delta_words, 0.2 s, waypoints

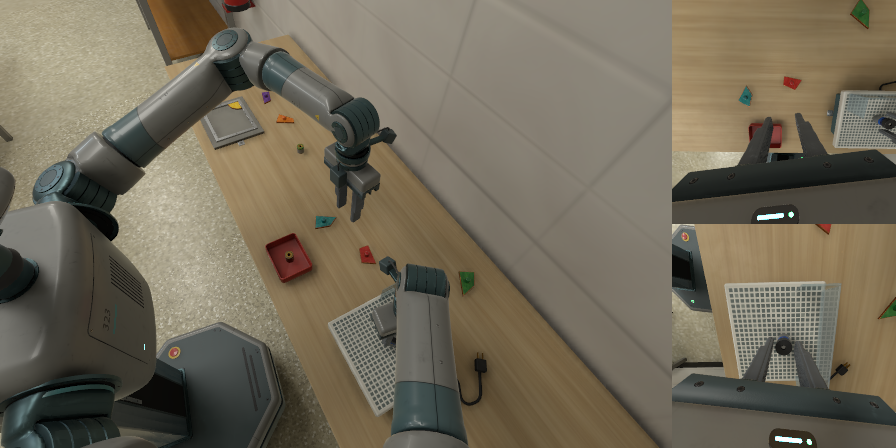R 140 758 213, 0 100 0, 95 0 33, 39. L 37 658 486, 0 100 0, 62 0 -79, 42. Base. Camera 902, 1 83 56, 100 -1 0

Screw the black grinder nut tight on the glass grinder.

R left 1 ccw 22 L away 1 tipaway 0 B500500500
